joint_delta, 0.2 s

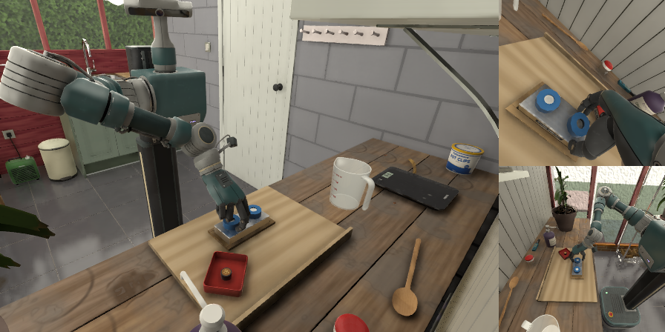R joints 115 39 -128 126 -128 58 -84, 484 -70 65, -2 0 -100, 99 10 -2, 55, tips 15 12 124, 24 81 126, 7 82 125, -10 40 66, -21 39 59. Torso joints 624. Base. Camera 926 -426 507, -65 61 -45, 67 74 3

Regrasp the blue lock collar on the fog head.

R528546452471550303221491t500505500i500495500m500495500r500500500l500500500 B500500500
